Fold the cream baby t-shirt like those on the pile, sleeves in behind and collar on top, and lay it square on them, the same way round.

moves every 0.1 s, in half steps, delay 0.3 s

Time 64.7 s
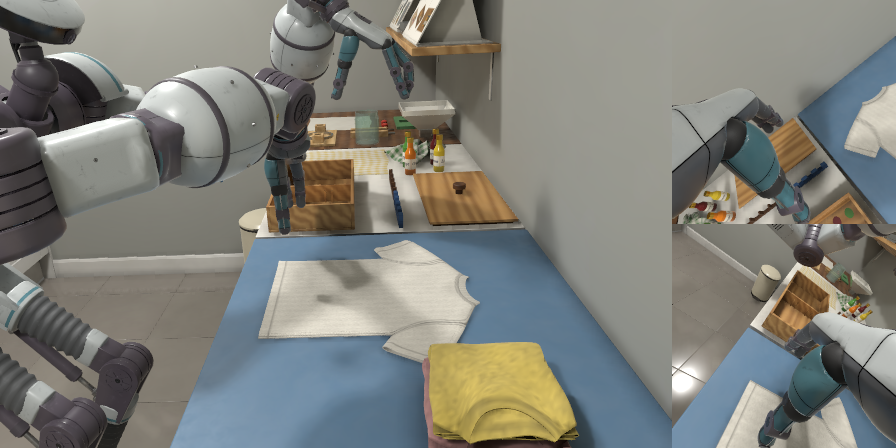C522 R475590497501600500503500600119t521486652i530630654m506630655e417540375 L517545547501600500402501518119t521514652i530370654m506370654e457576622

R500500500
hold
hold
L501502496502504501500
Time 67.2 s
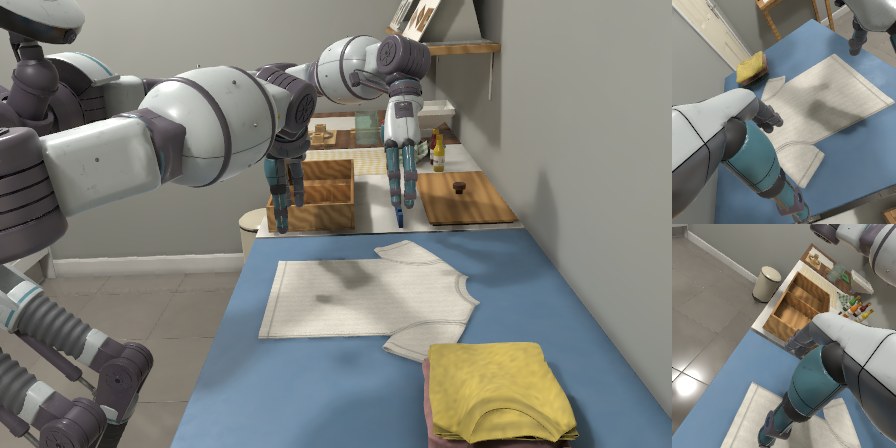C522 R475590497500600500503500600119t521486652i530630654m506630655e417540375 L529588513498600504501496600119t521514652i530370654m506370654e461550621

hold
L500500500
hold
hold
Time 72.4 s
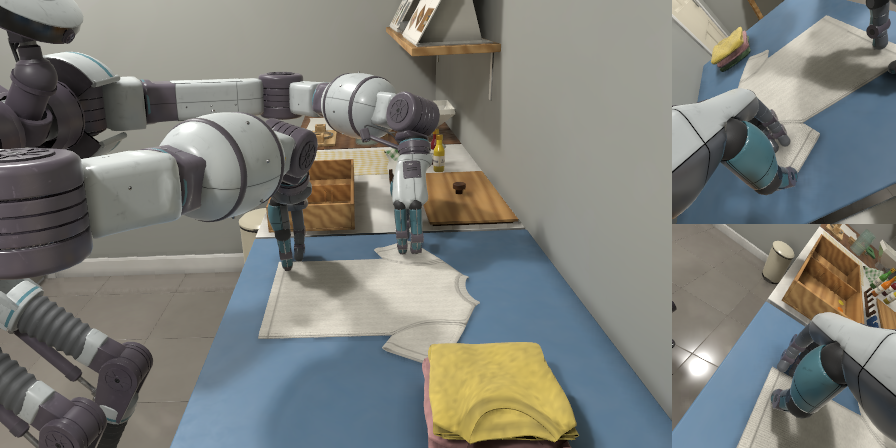C522 R474614498499599490504510599030t522533653i530582655m506584655e421548379 L531615511501600508503492600035t521470653i530415655m505414655e462558617

L502504501497500501500
hold
Rm501500500
Ri500500501m500498500 L500502500t500498500i500500501m500501501
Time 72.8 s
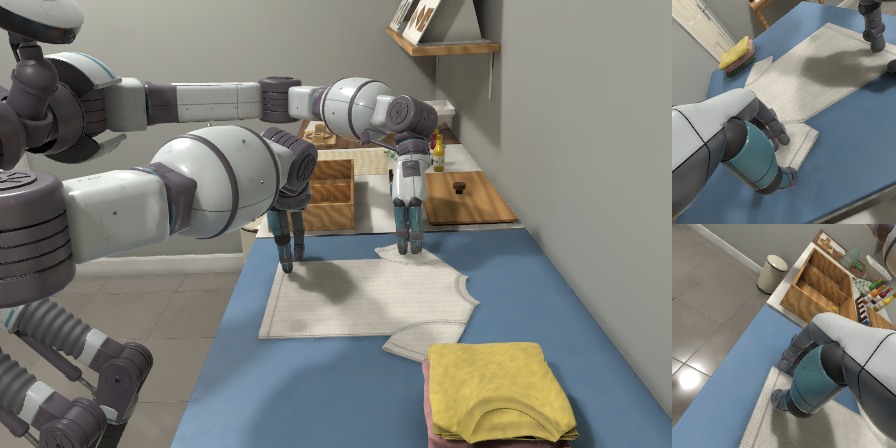C522 R474615497500600498504502600031t522533653i530584655m506585655e418551376 L531615511501600502503498600037t521470653i530412654m505413654e461560620

R499506497t499504500i500496500m500494499 L501502496t500494500i500504500m500505500
R500506493i500495500m500494500e498494496 L499504490i500505500e504494493
R500506488i500493500m500495500 L499504487t500495500i500506500m500506500
R499506487t500503500m500495500 L500502488t500496500i500505500m500505500
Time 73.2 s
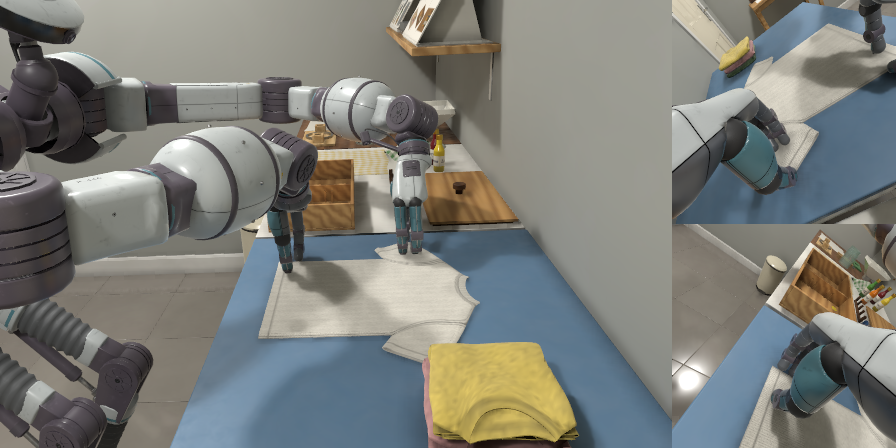C522 R474614497500600498504502600029t522533653i530584655m506582655e418551376 L531615511500600502503498600034t521468653i530413655m505414655e461560620

R499506487i500493500m500495500 L500502488t500496500i500505500m500505500
R500506488t500503500i500492499m500495500 L500504488t500496500i500505500m500505500
Rt500503500i500492499m500495500 L501502491t500495500i500504500m500505500
R501506496t500503501i500493500m500495500 Lt500495500i500504500m500504500
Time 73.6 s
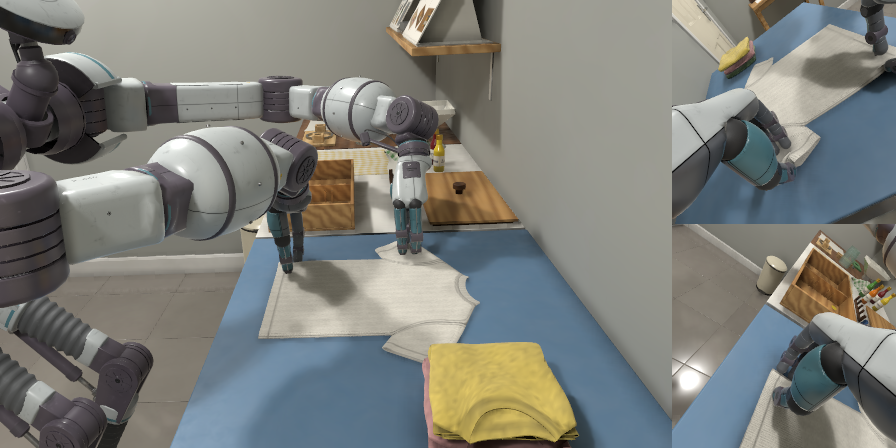C522 R474614495500600498504502600019t521538653i530578655m506575655e417550375 L531615508500600502503498600020t522462653i530422654m506422654e462559618

Rt500503501i500495500m500494500 Lt500495499i500504500m500504500
Rt500504500i500494500m500494500 Lt500495499m500505500
Rt500506499i500492499m500494499 Lt500496500i500504500
Rt500507499m500494499 Li500504500m500505500
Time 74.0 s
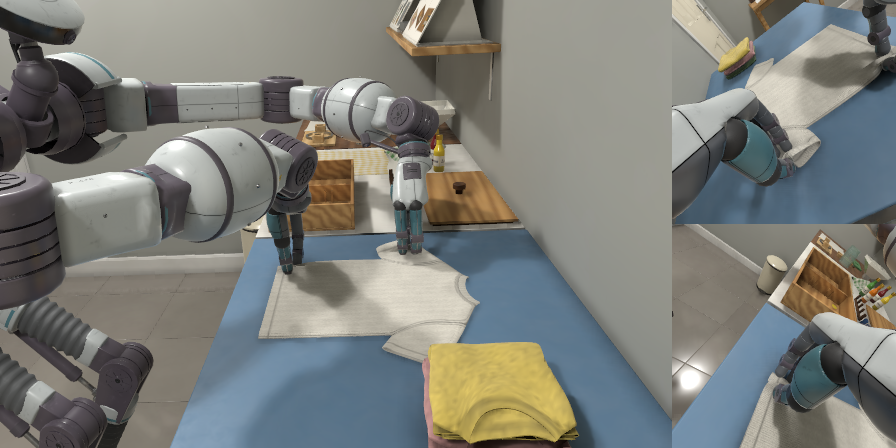C522 R474615494500600498504502600009t521541654i530571655m506569655e417550374 L531615507500600502503498600009t522456653i530427654m506428654e462559617

Ri500494499m500495500 Lt499497500i500504500m500505500
Rt500505500 Lt499496500i500505500m500505500
Rt501508498i500494498m500498499 Lt500495500i500505500m500505500
Rt502521492i499486494m501493496 Lt500495500i500506500m500505500
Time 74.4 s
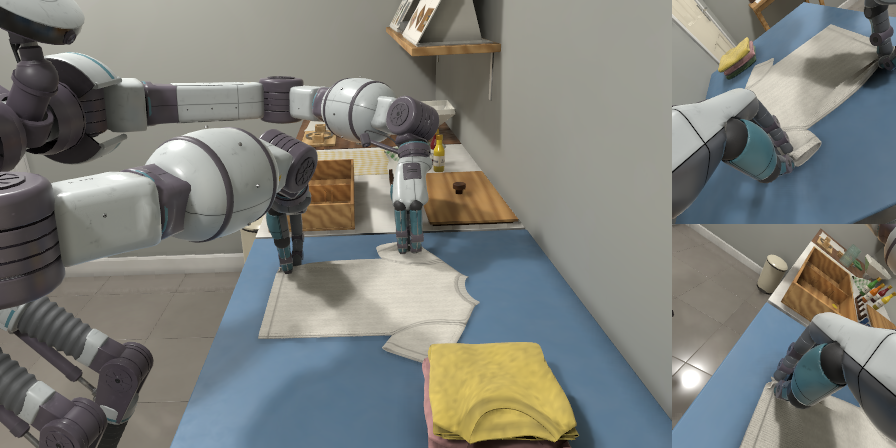C522 R474615494500600497504503600000t521545653i530564655m506563655e417550374 L531615507500600502503498600000t522453653i529432655m506433654e462559617

Rt504533486i498478490m501489494 Li500503500
Rt504535485i498477489m501488494 Lt501483494i500512495m501505497
Rt504530486 Lt503469488i499520492m501509495
Lt505461482i498526488m501512493
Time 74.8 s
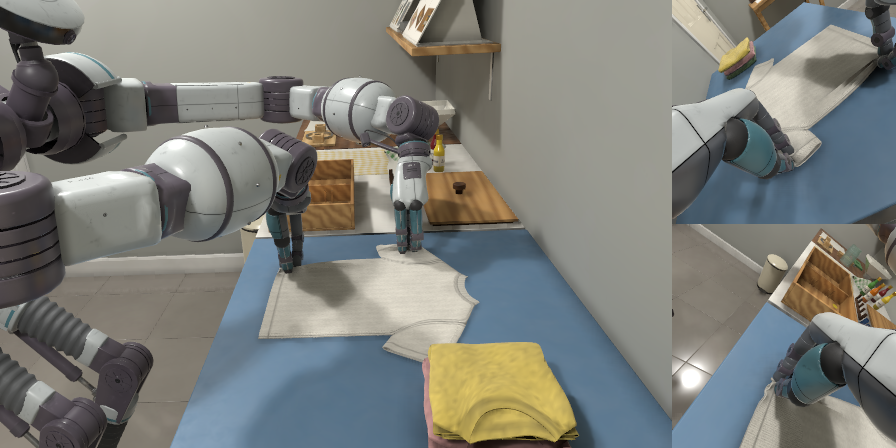C522 R474615494500600497504503600000t521551652i530559654m506561654e417550374 L531615507500600502503498600000t521453655i530434656m505438655e462559617

Li498526488
hold
Lt504462483
hold
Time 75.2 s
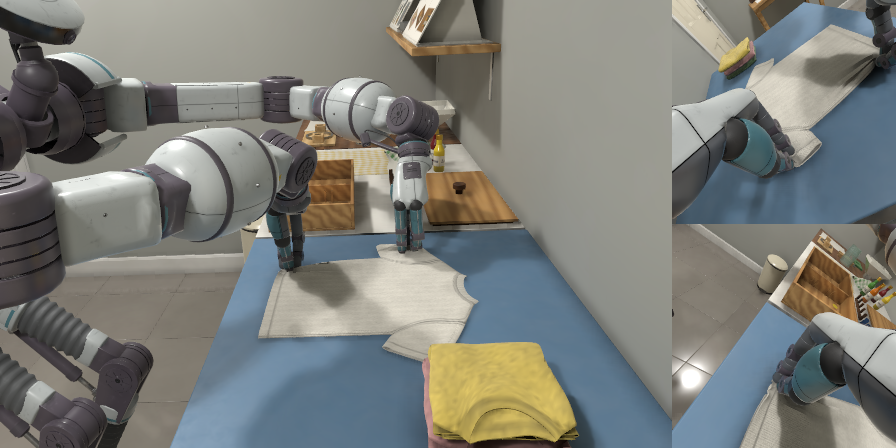C522 R474615494500600497504503600000t520552652i531560654m505559654e417550374 L531615507500600502503498600000t522451654i531435656m504441653e462559617

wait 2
R499498497504500501500 L501486491504500501500
R500492493510500499500 L501468484507500500500
R500488488513500499500 L500456474510500499500
R499488487512500500500t506528487 L499458473510500499500e515462469
R499488490510500499500 L498458470510500499500
R501488491512500500500 L498460470510500499500
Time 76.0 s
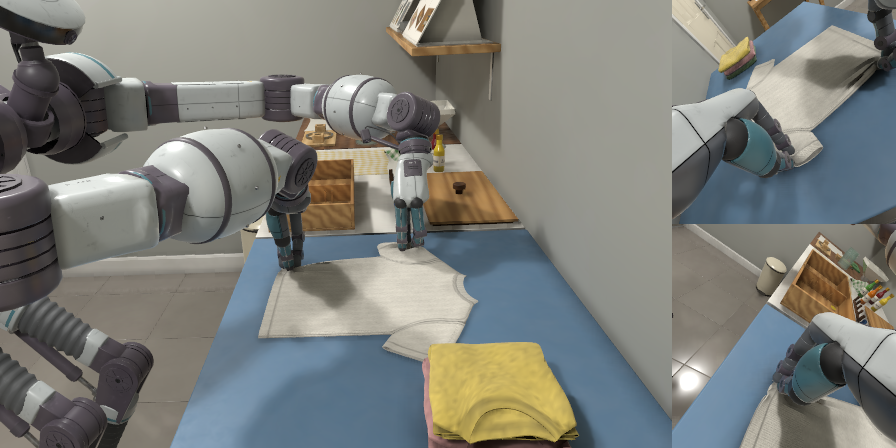C522 R474614493500600501503499600000t519553651i531560654m505558653e414552372 L531611505500600505503495600000t522451654i531434656m504441653e464556614

R500490488512500500500 L499464468512500500500
R500490486512500500500 L500466464512500500500
R499492487510500499500 L499470461510500499500
R497492486512500500500 L499474461510500499500
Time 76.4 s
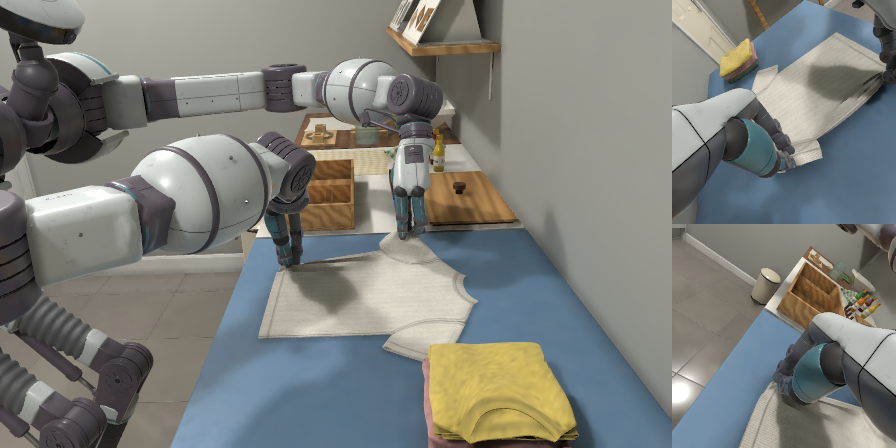C522 R474611491500600509503491600000t519553651i531561654m505558653e410555369 L531603500501599512503488599000t522451654i531434656m504441653e467549607

R500492486512500500500 L499478461510500499500e513470451
R500494486512500500500 L498482458510500499500
R500496486512500500500 L499486457510500499500
R500496486510500499500 L497490460510502499500
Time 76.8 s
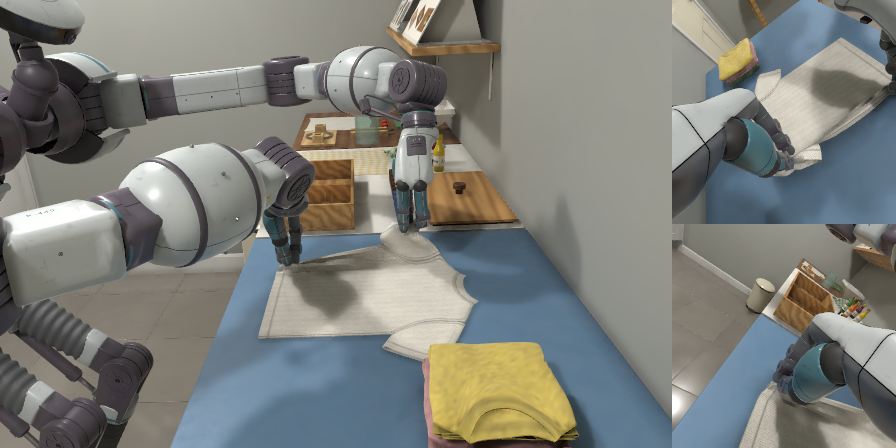C522 R474609489501599517503483598000t519553651i531561654m505558653e405558365 L531596492501598520503480598000t522451654i531434656m504441653e470544597

R499498490507500500500 L499496473
L499498490503500499500
hold
hold
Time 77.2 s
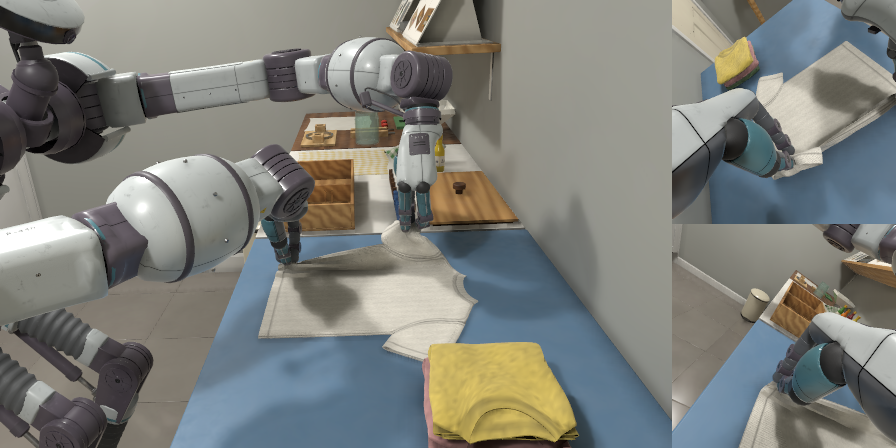C522 R474608486501597524503476597000t519553651i531561654m505558653e402561363 L530594484501596526504474596000t522450654i531434656m504442653e472540588

hold
hold
hold
hold
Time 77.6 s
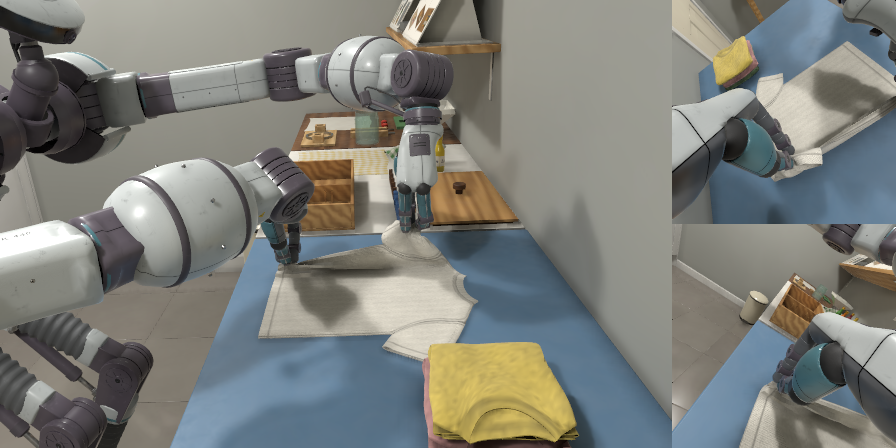C522 R474608486501597525503475597000t519553651i531561654m505558653e401561363 L531594484501596527503473596000t522450654i531434656m504442653e472540588

L500500500
hold
hold
hold
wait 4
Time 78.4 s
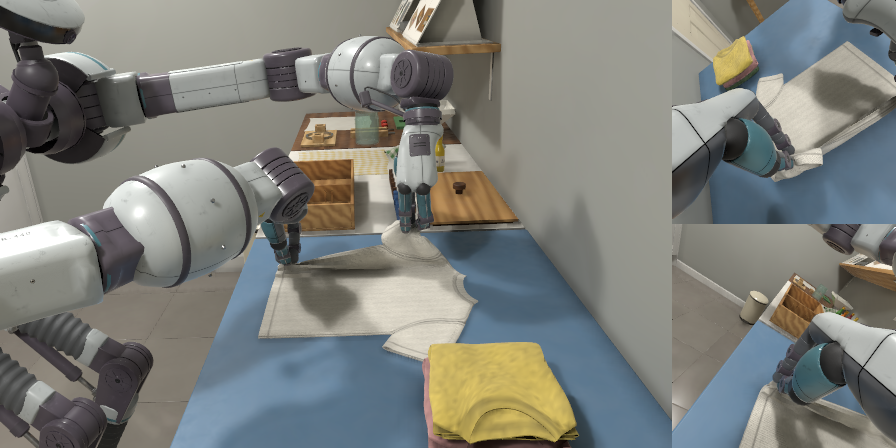C522 R474608486501597525503475597000t519553651i531561654m505558653e401561363 L531594484501596527503473596000t522450654i531434656m504442653e472540588

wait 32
R499500494504500501500 L499502483504500501500
R499498487508500498500e482504488 L498502466507500500500
R499500483511500498500 L497506453510500499500
R499500483512500500500 L499510454512500500500e504488443
R500504486512500500500 L498514458512500500500e504488438
R500504486512500500500 L499518461510500499500m503508496
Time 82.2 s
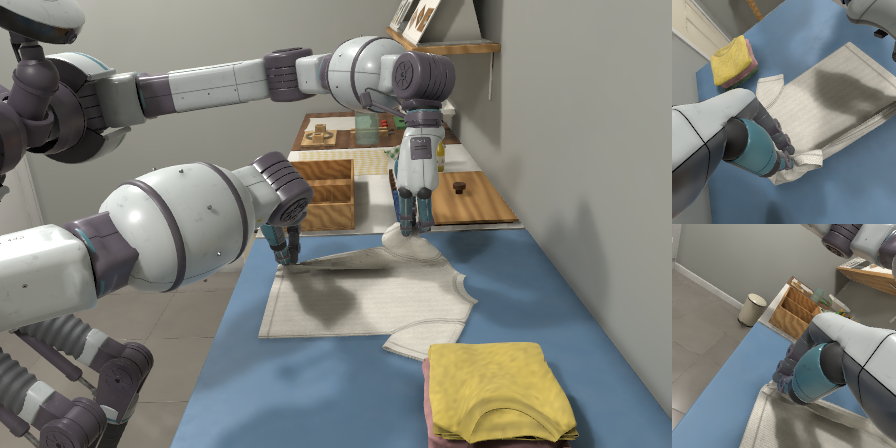C522 R473608484502596529503471596000t519553651i531561654m505558653e399562361 L530594478501595531503469595000t522450654i531433656m504442653e473540581

R499506487512500500500 L498524463510500499500
R499506487512500500500 L497528465510500499500
R500508488510500499500 L498530466511500498500
R500508488510500499500 L499532468511502498500
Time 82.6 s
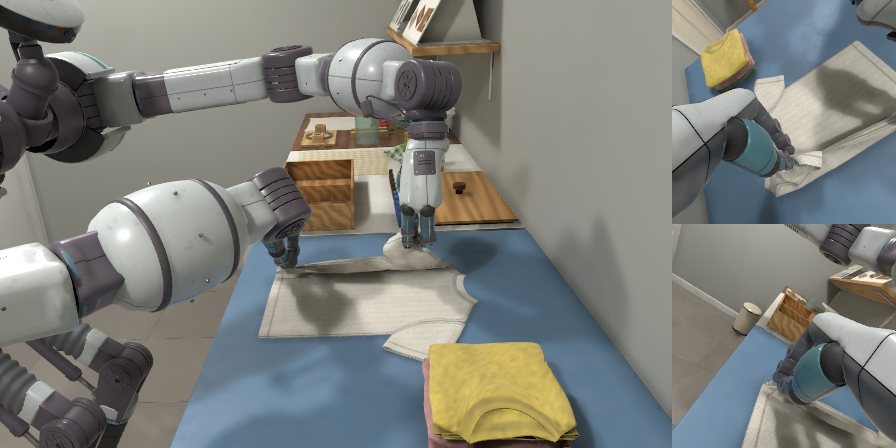C522 R473608481501593537503463593000t519553651i531561654m505558653e395566359 L530598471501593538503462593000t522450654i531434656m506441654e474539569

R499510490512500500500 L498536470510502499500m500510494
R499510490513500499500 L499538473508500498500
R499510490513500499500 L499542476510500499500e496508455
R500510493510500499500 L500540481510500499500m502505497
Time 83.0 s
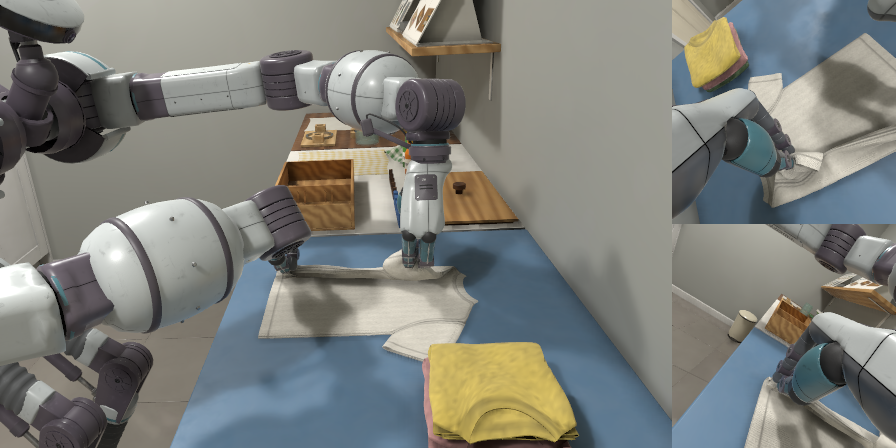C522 R473610479501590544503456590000t519553651i531561654m505558653e391571358 L530604464501589545503455589000t523450654i531434656m506441654e474541558

R501506496 L500524486
R501502498503500499500
hold
hold
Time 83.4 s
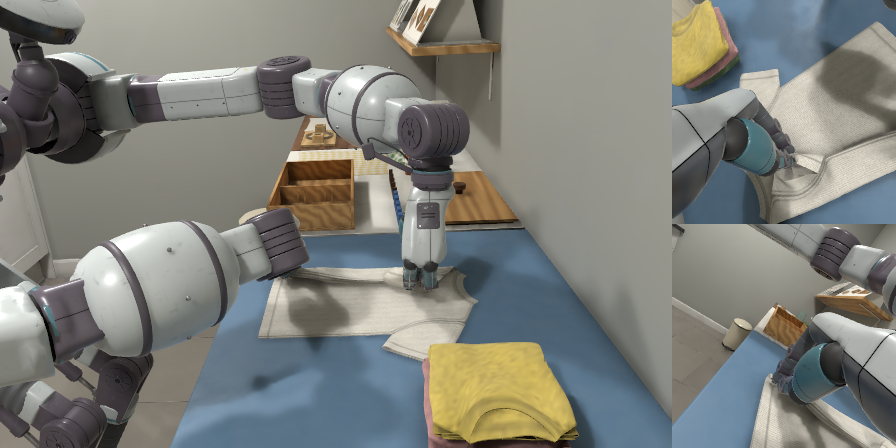C522 R473612478502587550503450587000t519553651i531561654m505558653e388575358 L530611460501587550503450586000t521447653i531433656m507447650e473543550

hold
hold
hold
hold
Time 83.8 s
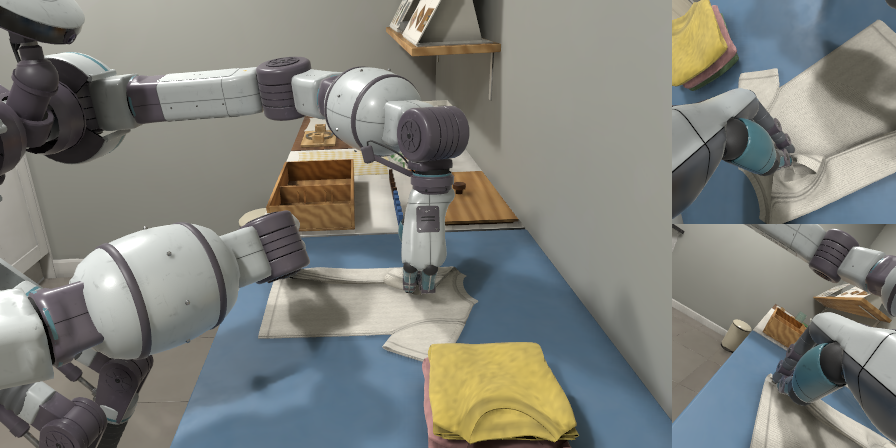C522 R473611478502587550503450587000t519553651i531561654m505558653e388575358 L530611460502587550503450587000t521446653i531432656m507446650e473543550

hold
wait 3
R499498497497500501500t506527488i498479490m501492495 L500500500497500501500t504469485i497528488
R499498497494500501500t504515494i499491496m500501499 L499498497494500501500t503483492i497516493m499493501
R499496497493500500500t503493500i500510501m499515501 L499496497491500499500t501509500i498496498m499478505
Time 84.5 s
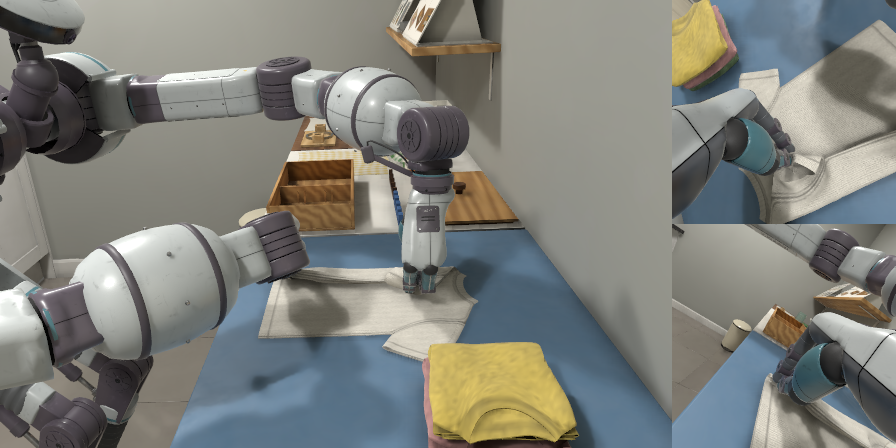C522 R473611478502587550503450587000t519553651i531561654m505558653e388575358 L530611460502587550503450587000t521445653i532432656m507447650e473543550

R499496497492500502500t502479502i500520500m501523501 L499496494490500501500t501522500i499486499m499473505
R501494496490500501500i500518501 L501496496488500500500t501526502i500481500m499470506
R501494496490500501500i499514500m501513501 L501496496487500501500t500522501i500485499m500484501
R501494496491500499500 L502496497487500501500t500508500i500495499
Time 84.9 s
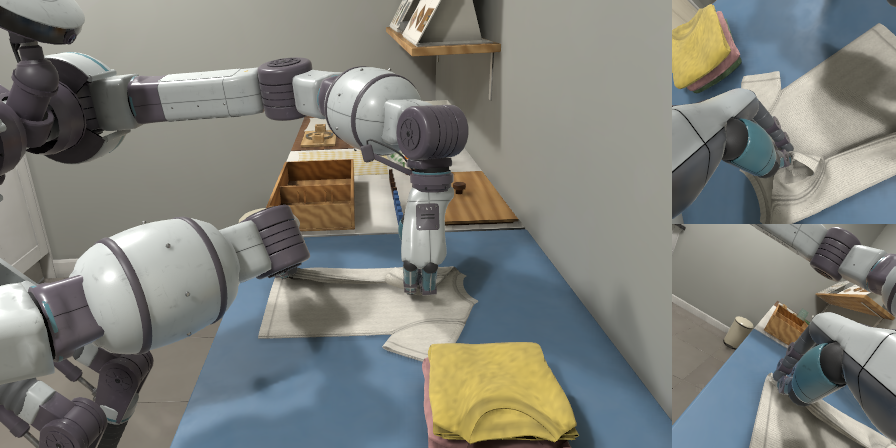C522 R473611477502589546503454589003t521547652i530569655m504571654e389573358 L530611460502589545503455589003t522452652i530427655m506430653e473544553

R501496496490500501500 L501496496488500500500t500501500
R501496496i500501500e506478499 L501496496490500501500
R499494497494500501500e506480499 L499496497493500500500i500501500
R499496497496500499500e503490499
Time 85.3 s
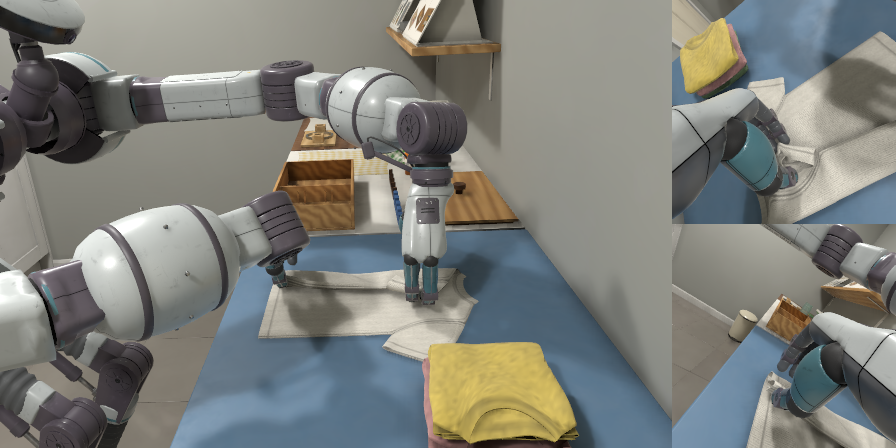C522 R473610476501592540503460592030t521532653i529583655m505584655e390570358 L530610458502593538503462593036t522471653i530414654m506415654e474545557

L498500499497500501500
hold
R500502500
hold
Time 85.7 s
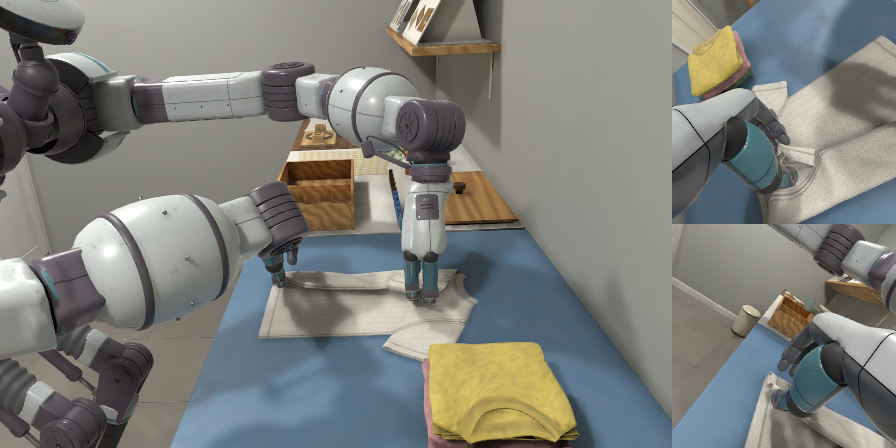C522 R473609475501593537503463593031t521532653i530583655m505584655e391567357 L530610458501594534504466594035t522470653i530414654m506415654e474546559

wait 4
R499502497t500504500i500496500m500496500 L500502500t500496500i500503500m500503500
R499504494t500506500i500494500m500495500 L499504497t500494500i500504500m500505500
R500506493i500494500m500494500 L499504494i500504500m500505500
R500506493t500505500i500494500m500494500 L500504493t499495500i500504500m500505500
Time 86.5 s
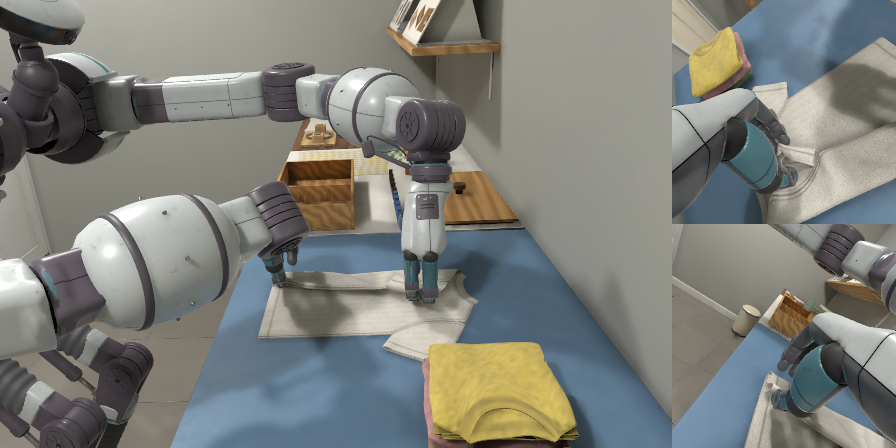C522 R473609475501593537503463593031t521532653i530583655m505584655e391567357 L530610458501594534504466594035t522470653i530415654m506415654e474546559

R500506493t500504500i500494500m500494500 L500502493t499496500i500505500m500505500
R500506493t500504500i500494500m500494500 L500504493t500495500m500505500
R500506493t500505500i500494500m500494500 L500502493t500495500i500505500m500505500
R500506493t500505500i500494500m500494500 L501504496t500495500i500505500m500505500
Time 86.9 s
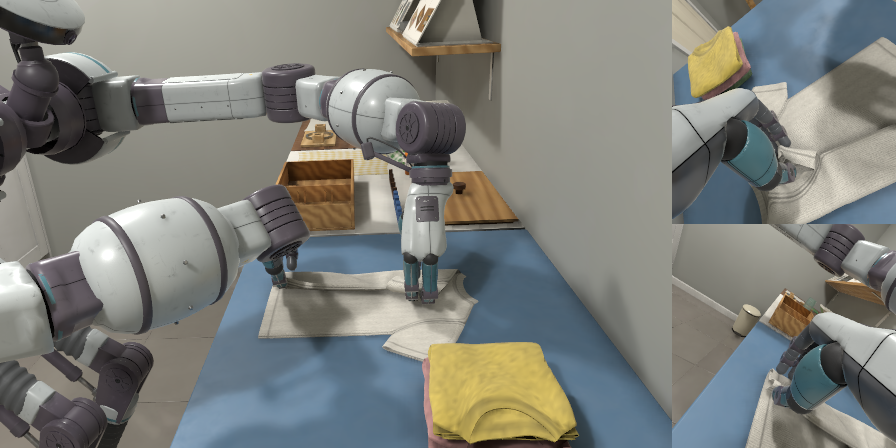C522 R473611474501593537503463593017t521539653i530576655m505576655e390568357 L530611457501594534504466594022t521463653i530420654m506421654e474547558

Rt500505500i500493500m500494500 Lt500495500i500505500m500505500
Rt500505500i500493500m500494500 Lt500495500i500505500m500505500
Rt500505500i500493499m500494500 Lt500495500i500505500m500505500
Rt500506500m500494500 Lt500495500i500505500m500505500
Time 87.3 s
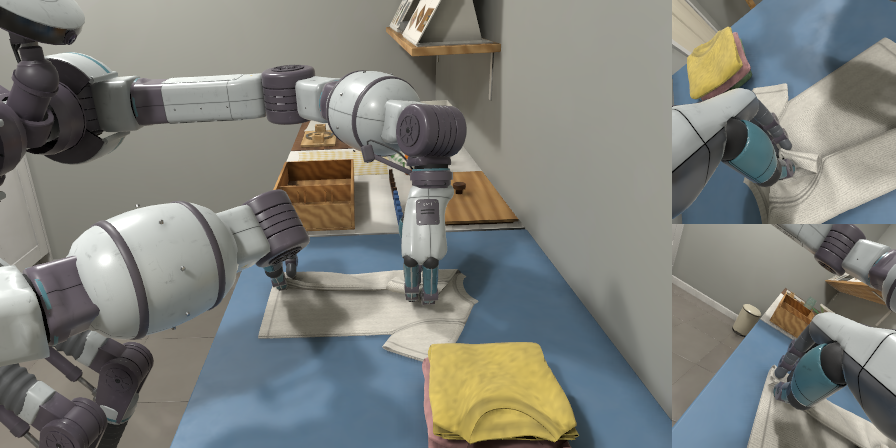C522 R473612472502593537503463593003t521544653i530568655m505569655e389568357 L529611455501594534504466594010t521457654i530426655m506427655e474547557

Rt500505499 Lt500495500i500506500m500505500
Rt501507498i500493498m501498499 L501500498t500495500i500506500m500505500
Rt501511497i500491497m501497498 Lt500493499i500507499m500506499
Rt502514496i499490497m501496498 Lt500494498i500504498m500502499
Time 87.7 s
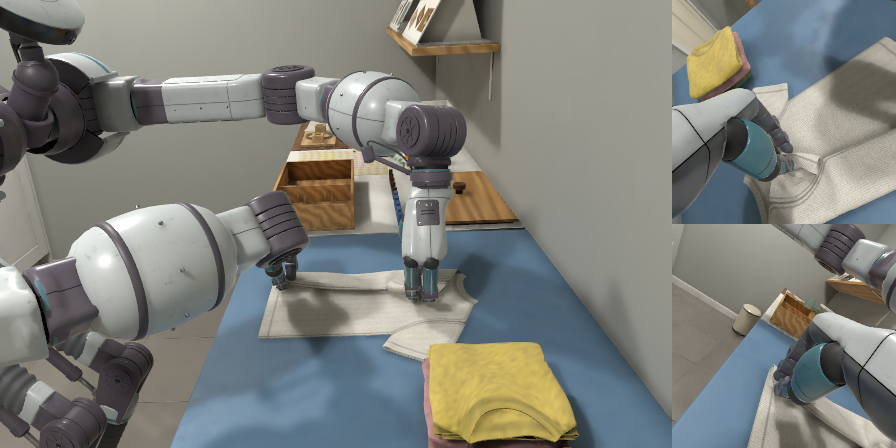C522 R473612472501593537503463593000t521546655i530565656m505562655e389568357 L529611456501594534504466594000t522452654i530432655m506433655e474547557

Lt500489497i500507497m500503498
Ri499491497 Lt501486496i500510497m501504498
Lt501486496i499511497
hold
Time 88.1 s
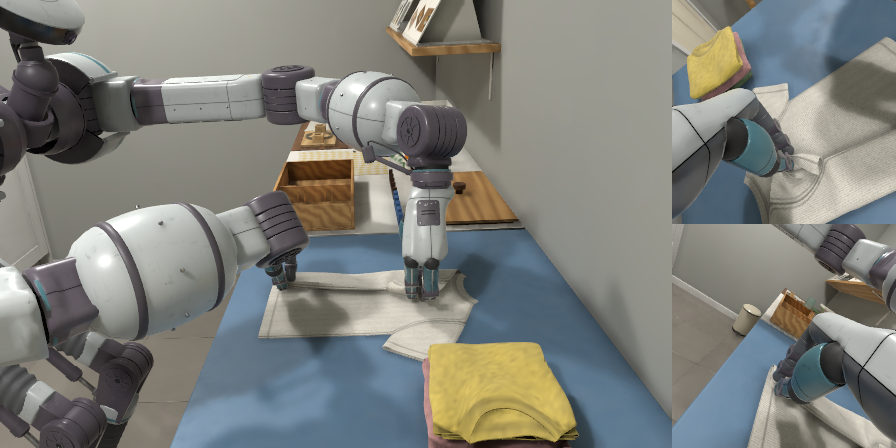C522 R473612472501593537503463593000t520547654i530563655m506561655e389568357 L530611455501594534504466594000t521452654i530433656m506436655e474547556

Lm500504498
hold
hold
hold
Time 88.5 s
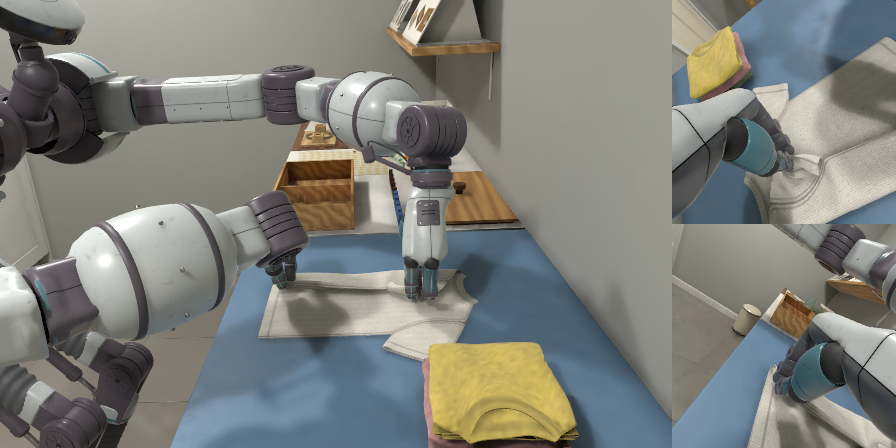C522 R473612472501593537503463593000t521549654i530560654m506561655e389568357 L530611455501594534504466594000t521451655i530434656m506437655e474547556

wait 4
R500494507494500501500 L500486514497498501500
R500490514490500501500 L500470529493498500500e503482543
R501484520487500498500 L502460537490500501500
R501484520486500500500 L499462538490500501500
R501484517486500500500 L500466536490500501500
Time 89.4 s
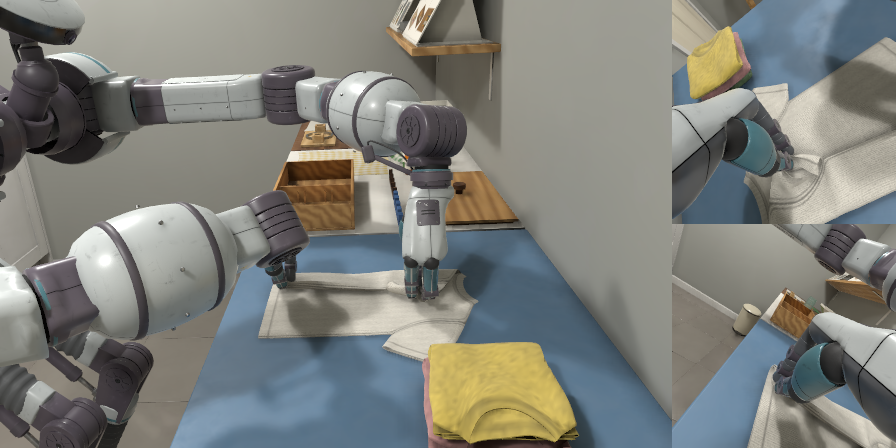C522 R473611473501594535503465593000t521549654i530561654m506561655e391567357 L530610457501594533503467594000t521451655i530434656m506437655e474546561

R502488518487500501500 L503466535490500501500
R502488523488500500500e526472512 L503470540490500501500
R501490524490500501500 L501474546490500501500
R500492526490500501500 L502478552490500501500
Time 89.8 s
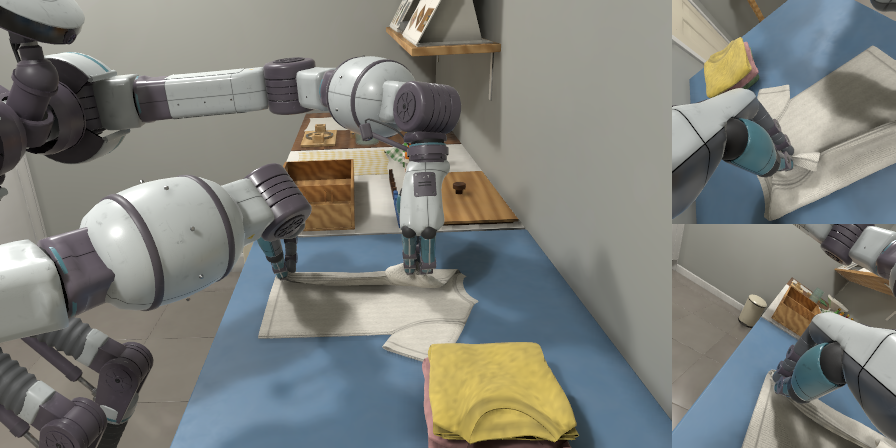C522 R473608477501597526503474596000t521549654i530561654m506561655e396562359 L530602464501597526503474596000t521451655i530434656m506437655e474544572

R501494524490500501500 L502480552490500501500e493500562
R501496524490500501500 L502480552492500502500e491498558
R500496522491500499500 L502480549492500502500e491500551
R500494514494500498500 L502484530
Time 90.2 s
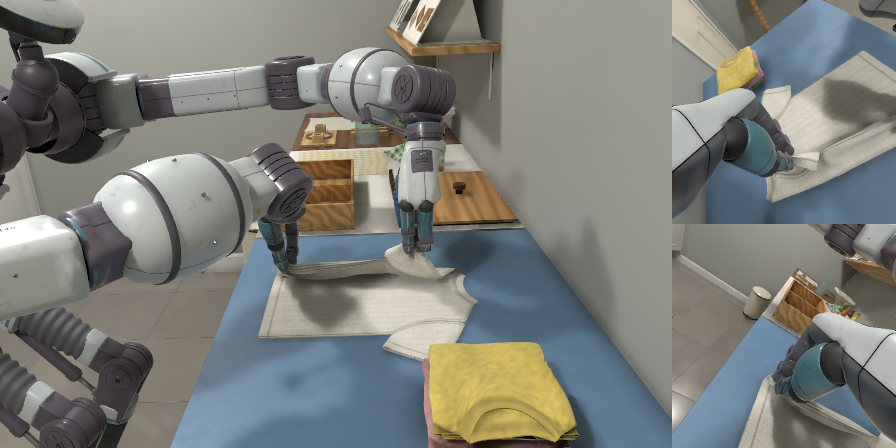C522 R473607481500598519504481598000t521549654i530561654m506561655e401558362 L530597473501598519503481598000t521451655i530434656m506437655e473544584

L500496512497500501500
hold
R502502497
hold
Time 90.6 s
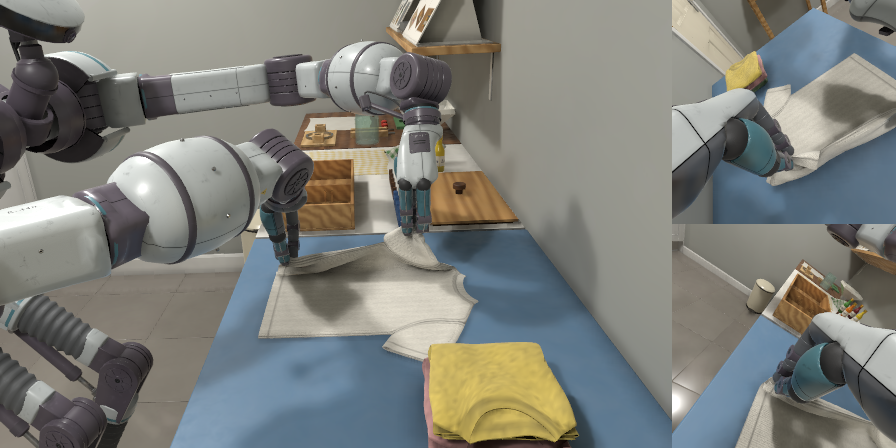C522 R473606485501599514503486599000t521549654i530561654m506561655e405555365 L530593481501599514503486599000t521451655i530434656m506437655e471544592

hold
hold
R501500503 L499500502
hold
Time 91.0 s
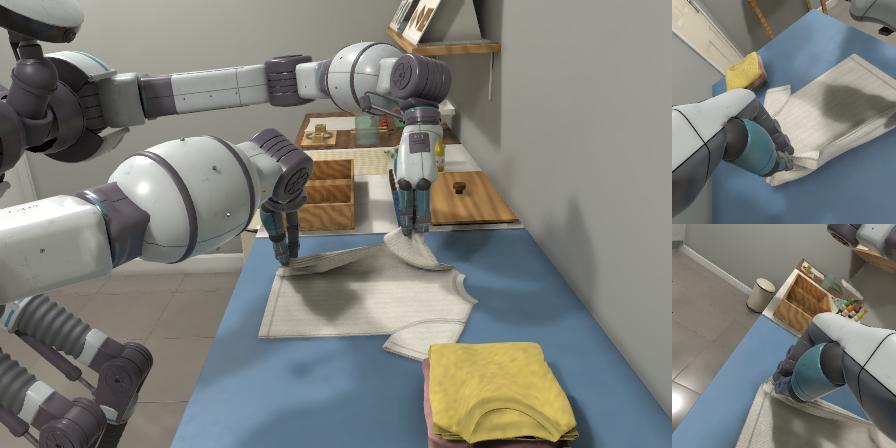C522 R474606485501599514503486599000t521549654i530561654m506561655e405555365 L530594481501599514503486599000t521451655i530434656m506437655e471544592

hold
hold
hold
hold
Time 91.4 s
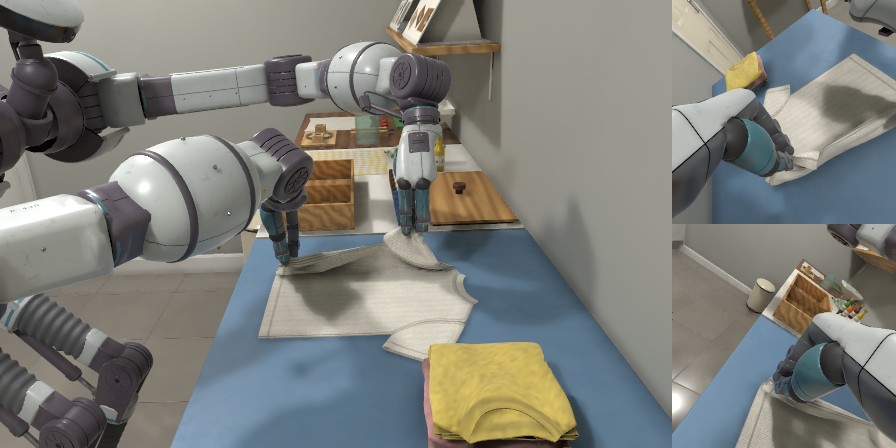C522 R474606485501599514503486599000t521549654i530561654m506561655e405555365 L530594481501599514503486599000t521451655i530434656m506437655e471544592

hold
R499502494494500501500 L500508486497500501500
R500504488490500501500 L500518474494500501500
R502506487487500501500 L498524466494500501500
R500508488487500501500 L500524467493500500500
R499506487486500500500 L498524466493500500500
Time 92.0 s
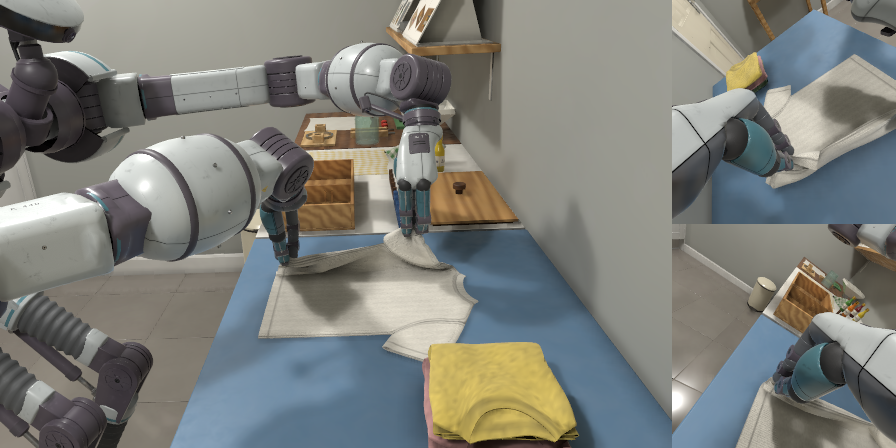C522 R473606484501599511503489599000t521549654i530561654m506561655e405554365 L530595478500599512503488599000t521451655i530434656m506437655e472546590

R498506489486500500500 L499524468493500500500
R500508493488500500500 L497522475494500498500e503512492
R499510497490500501500e512484508 L499526483494500498500
R500510500490500501500 L500528486496500499500
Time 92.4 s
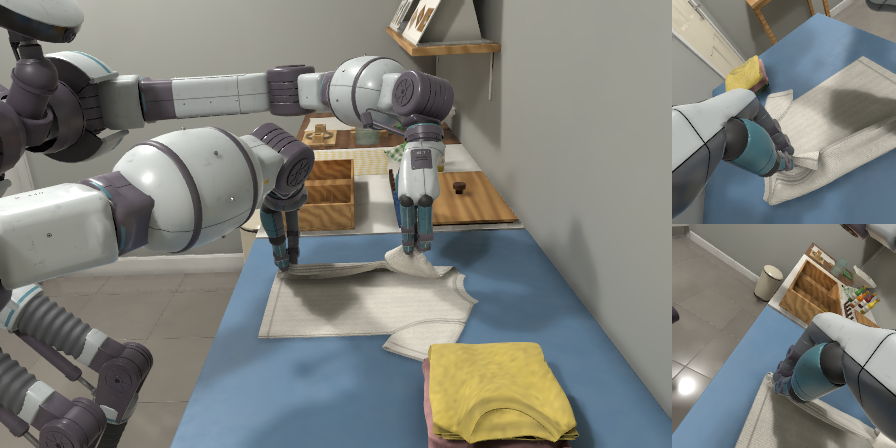C522 R473608481500600501504499600000t521549654i530561654m506561655e407551366 L530600471500600508504492600000t521451655i530434656m506437655e472550586

R502506501488500500500 L502526487494500501500
R500510500490500501500 L499528487494500501500
R500510500490500501500 L500528486496500499500
R500512500490500501500 L498526484494500498500
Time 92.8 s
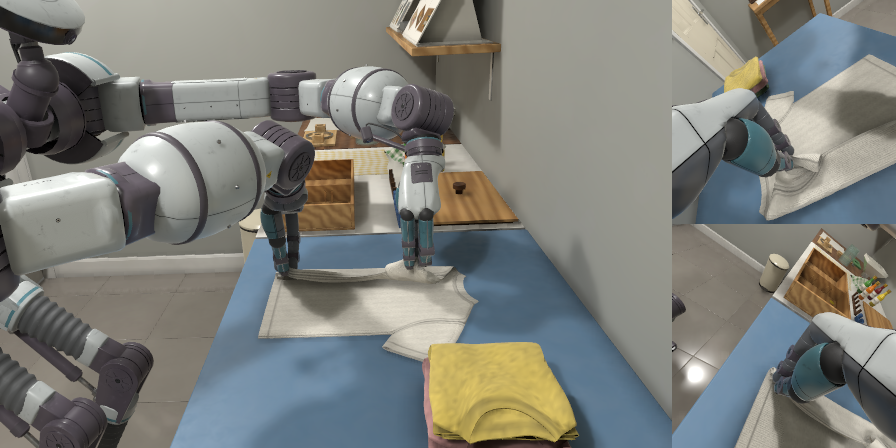C522 R473610481500600494503506600000t521549654i530561654m506561655e409549368 L530605468500600504504496600000t521451655i530434656m506437655e473554585

R499510502491500499500 L499524487
R502506501494500498500 L500516493
hold
hold
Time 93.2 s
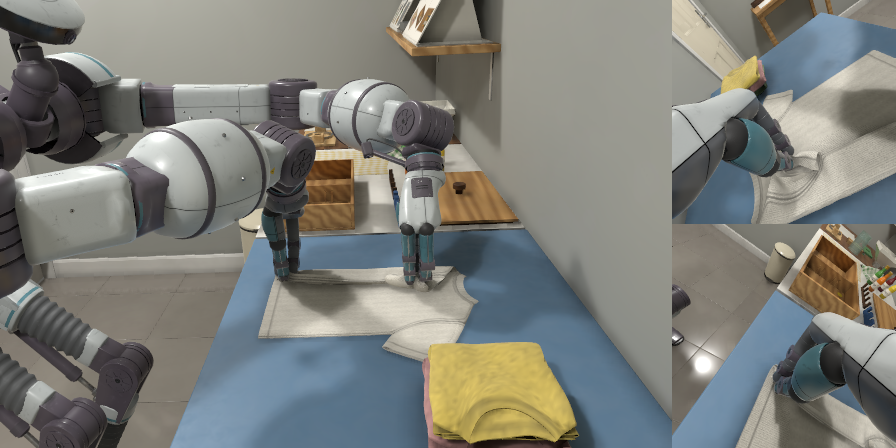C522 R473612480500599487503513599000t521549654i530561654m506561655e412547370 L530611465500600501504499600000t521451655i530434656m506437655e473558585

hold
hold
hold
R498500499 L501502498
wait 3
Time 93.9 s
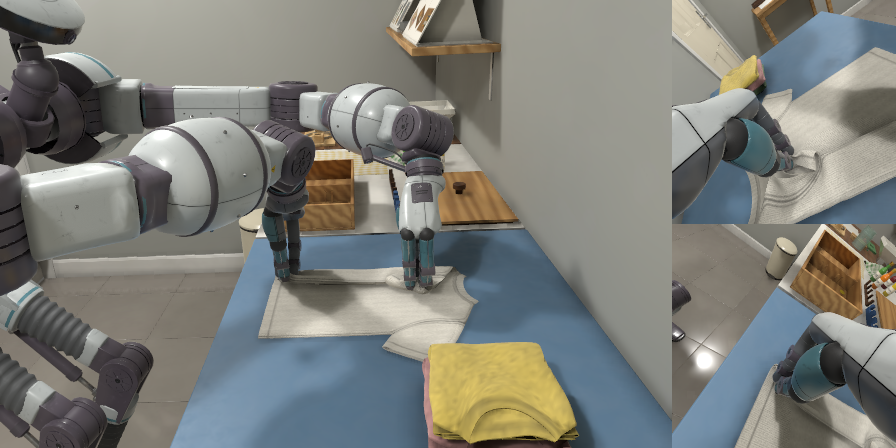C522 R473612481500599486503514599000t521549654i530561654m506561655e412547370 L530612464500600501504499600000t521451655i530434656m506437655e473559584

R502500501502500501500m500497498 L499498504497500501500
R501500503504500501500t501506498i499499500m500502499 L499498509494500501500t501493497i500503498m500498499
R499498504504500501500t501495499i500511501m500513500 L500500512494500501500t500506499i500489501m500487500
R499498504504500501500t500487499i500517501m500517500 L501500513496500499500t500516499i500490498m500486500
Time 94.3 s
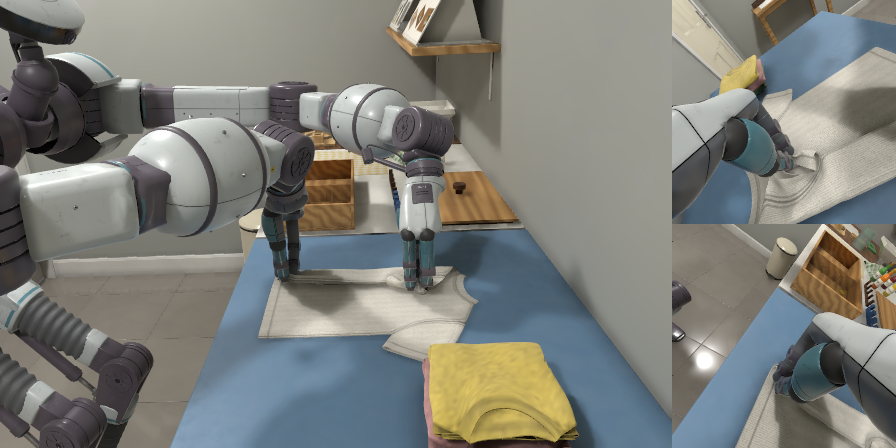C522 R473612480500599487503513599000t521549654i530561654m506561655e412547370 L530612464500600500504500600000t521451655i530434656m506437655e473559584

R501498506504500501500t501486500i500517500m500515500 L501498513496500499500t500518500i500484499m500485500
R501500503506500499500t500491500m500509499 L501498513494500501500t500512500m500490500
R499498504506500499500 L501500510494500501500i500493500e496502517
R501498503504500501500i500502500m500502500 L501500510496498499500
